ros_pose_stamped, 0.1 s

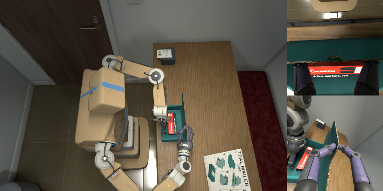R 474 -84 270, 17 97 -19, 87 -6 48, 0, tips 0 -5 145, 0 8 146. L 370 5 18, 14 0 -99, -1 100 0, 105, tips 0 61 146, 0 -60 147. Base. Camera 256 -403 1501, -2 39 -92, 100 0 -3
right_pose: {position: {x: 0.4741, y: -0.0844, z: 0.2703}, orientation: {x: -0.446, y: -0.630, z: -0.574, w: 0.272}}
right_gripper: {position: 0.0000}
right_thumb: {thumb_x: 0.0000, thumb_y: -0.0045, thumb_z: 0.1447}
right_index: {index_x: 0.0000, index_y: 0.0083, index_z: 0.1461}
left_pose: {position: {x: 0.3698, y: 0.0045, z: 0.0180}, orientation: {x: -0.007, y: 0.997, z: -0.001, w: 0.070}}
left_gripper: {position: 0.1045}
left_thumb: {thumb_x: 0.0000, thumb_y: 0.0608, thumb_z: 0.1464}
left_index: {index_x: 0.0000, index_y: -0.0603, index_z: 0.1467}
base: {forward: 0.0000, left: 0.0000, turn_left: 0.000}

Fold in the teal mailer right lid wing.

right_pose: {position: {x: 0.4629, y: -0.0861, z: 0.2572}, orientation: {x: -0.349, y: -0.664, z: -0.639, w: 0.171}}
right_thumb: {thumb_x: 0.0000, thumb_y: 0.0198, thumb_z: 0.1287}
right_index: {index_x: 0.0000, index_y: -0.0299, index_z: 0.1193}
left_pose: {position: {x: 0.3691, y: 0.0042, z: 0.0093}, orientation: {x: -0.007, y: 0.998, z: 0.002, w: 0.070}}
left_gripper: {position: 0.1103}
left_thumb: {thumb_x: 0.0000, thumb_y: 0.0601, thumb_z: 0.1465}
left_index: {index_x: 0.0000, index_y: -0.0669, index_z: 0.1459}
base: {forward: 0.0000, left: 0.0000, turn_left: -0.001}
